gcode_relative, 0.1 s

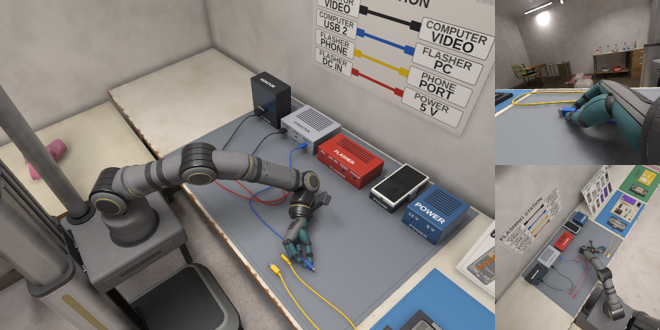R 372 -410 10, -17 -83 -54, -98 10 16, 0, tips 15 29 105, 14 46 105, 5 37 57. Base. Camera 73 -718 796, 35 62 -70, 81 -57 -11

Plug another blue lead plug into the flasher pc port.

G4 P0
